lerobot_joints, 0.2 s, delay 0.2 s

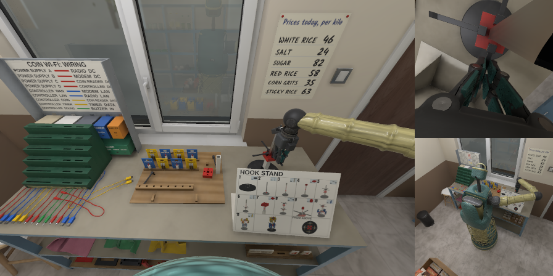R joints 106 64 68 112 -87 -80 36, 676 -353 206, 1 -1 -100, 20 -98 1, 7. Torso joints 658. Base. Camera 136 0 772, 78 1 -63, 1 -100 0
{"j1.pos": 106.0, "j2.pos": 63.5, "j3.pos": 67.6, "j4.pos": 112.3, "j5.pos": -87.1, "j6.pos": -80.1, "j7.pos": 35.9, "grip.pos": 7, "t1.pos": 657.6, "forward.pos": 0.0, "left.pos": 0.0, "turn_left.pos": 0.0}

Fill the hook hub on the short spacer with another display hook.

{"j1.pos": 105.9, "j2.pos": 63.5, "j3.pos": 67.5, "j4.pos": 112.3, "j5.pos": -87.3, "j6.pos": -79.9, "j7.pos": 35.9, "grip.pos": 0, "t1.pos": 657.6, "forward.pos": 0.0, "left.pos": 0.0, "turn_left.pos": 0.0}
